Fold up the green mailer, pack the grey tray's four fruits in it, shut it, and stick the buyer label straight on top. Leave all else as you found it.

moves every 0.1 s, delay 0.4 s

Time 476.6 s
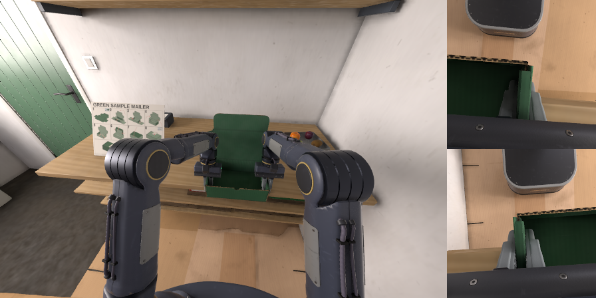C538 R546638347497594465400500508010e550555296 L483641354498596471400501509009e461554304

hold
hold
hold
R501515494 L499513494
R501510494e493503511 L499508494e501501509
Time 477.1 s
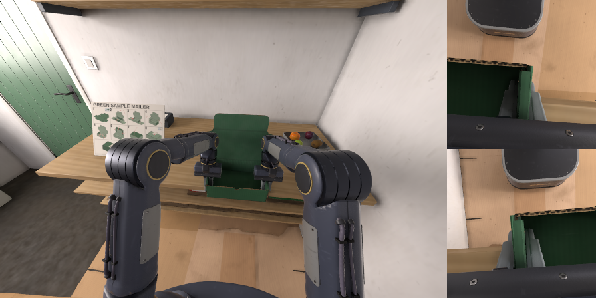C538 R546641348498595470400500508010e550554295 L483641354498596471400501509009e461554305

R501502494e493495511 L499500494e501493509
R501492494e494487510 L499490493e500486509
R501482494e495482506 L499480494e498481506
R502475496e496477502 L499473497e496476501
R502475497500500500500e496476500 L500473498e495474498
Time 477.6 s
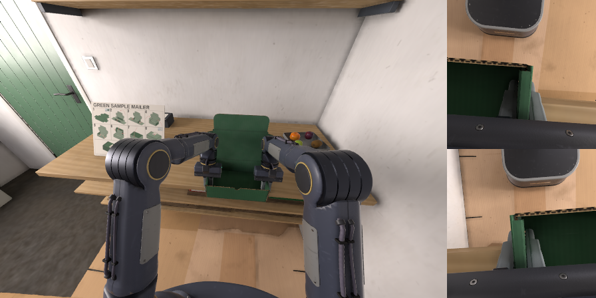C538 R546643348498595469400500508010e550554295 L483643353498595470400501509009e461554305

R502479498e496478500 L500478499e495476499
R502481499e495479501 L500480500e495477499
R502480499e495479501 L500479500e495477499
R502480499e495480501 L500480499e495477499
R502480499e495480501 L500480499e495477499
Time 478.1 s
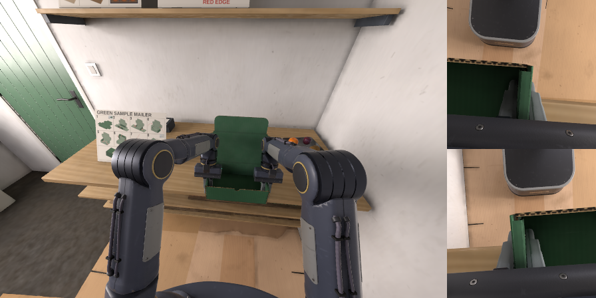C538 R546643346496593464400499508010e550555296 L483643351497593464400500509009e462556306

R502481499e495480501 L500480499e495478499
R502482499e495481502 L500481500e495478500
R503481499e495480502 L500480500e495477500
R502482499e495480502 L500481499e495477500
R502486499e494481503 L500485499e496479501
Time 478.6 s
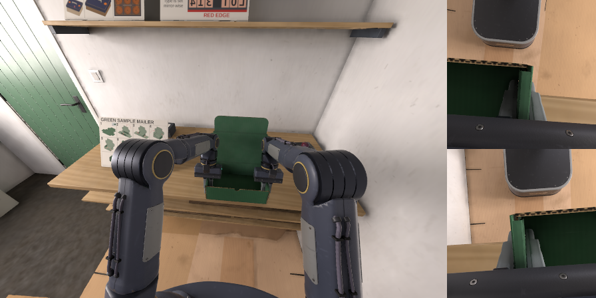C538 R546643346497593464400499508010e550555296 L483643351497593464400500509009e462556305

R502493499e494489503 L500492499e495486501
hold
hold
hold
hold
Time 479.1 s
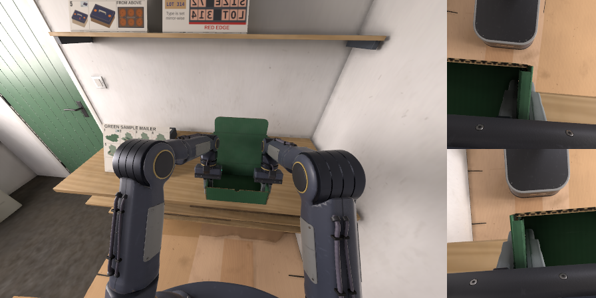C538 R546645346496593465400499508010e550556296 L483645351497593464400500509009e463556306

B501500500
B507498500
R503501499 B518496500
B531493500
B543491500
B552489500
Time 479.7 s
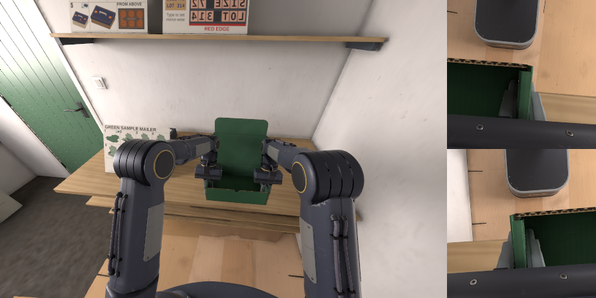C538 R546645346497593465400499508010e550556297 L483644351497593464400500509009e463556307

B558488500
B563486500
B566485500
B564486500
B561487500
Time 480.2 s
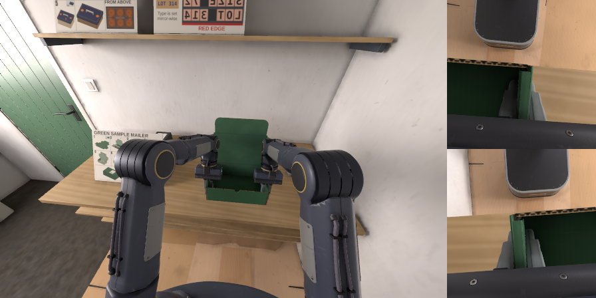C538 R546645346496593464400499508010e550556297 L483645351497593464400500509009e463556307

B554489500
B546490500
L501502502 B536491502
B524493504
hold
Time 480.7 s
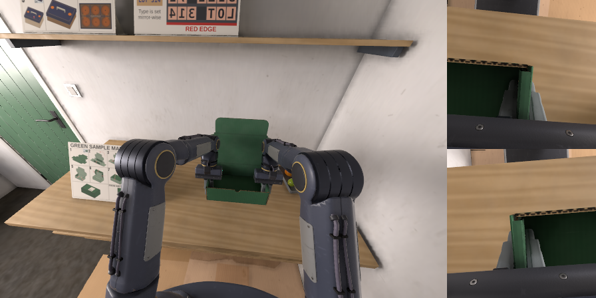C538 R547645347496593465400499508010e551557299 L484645352497593464400500509009e464557308

hold
hold
hold
hold
hold
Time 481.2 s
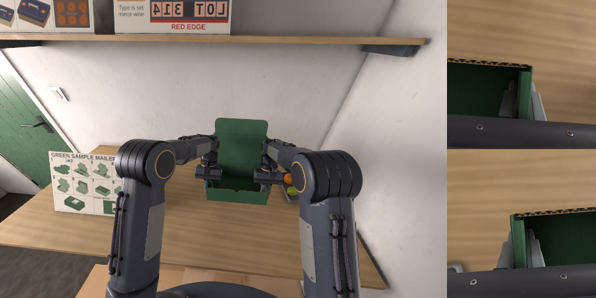C538 R545645346496593464400499508010e549557297 L483645351496593464400500509009e462557306

hold
hold
hold
hold
hold
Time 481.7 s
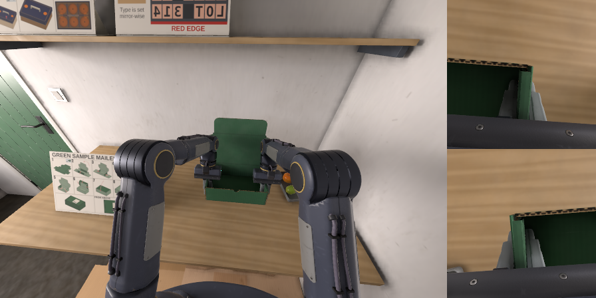C538 R545645347496593465400499508010e548557299 L482645352497593464400500509009e461557308

R500512499501500500500 L500512499501500500500 B500500500
R499524496 L499525497
R498537494502500499500 L498538494503500500500
R496545493503499499500 L496546493504500499500
R496549492504499499500 L496549492504500499500
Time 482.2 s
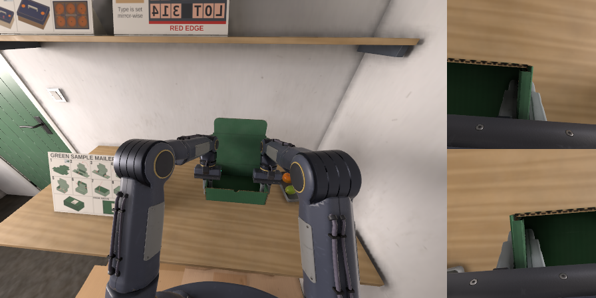C538 R544646347496594465400499508010e548557299 L482646352497593465400500509009e461557308

R497547492 L497547492505500499500
R498539494502500500500 L498538495
R500527497501500500500 L500527498
R502518499 L502517500
R502513501500500500521 L502512501501500500521
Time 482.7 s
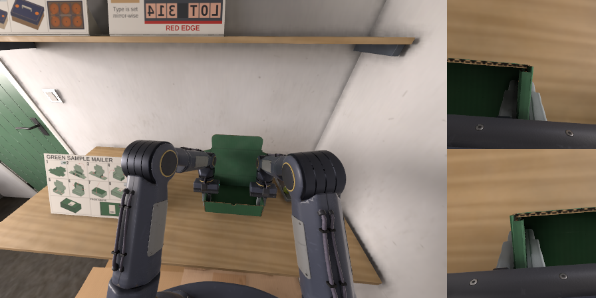C538 R542668343497595469400500508010e544561303 L479668348498595469400500508009e460561313

R502508501 L502507502
hold
hold
hold
hold
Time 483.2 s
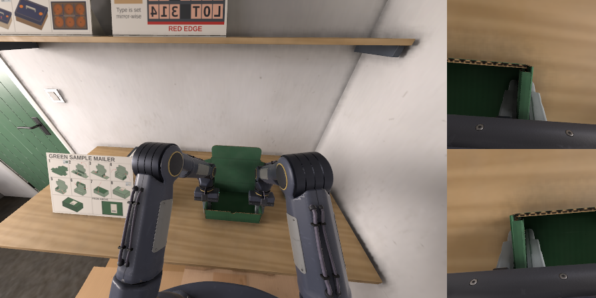C538 R542676343497596472400500508015e544565307 L480676348498596472400500509009e463564316

R501501501 L501502501
R501491503499500500500 L501492503499500501500
R501477507501500500500 L501478506500500501500
R502461511503500500500e498479478 L502461510502500500500
R504451513505500499504 L501453512504500499500
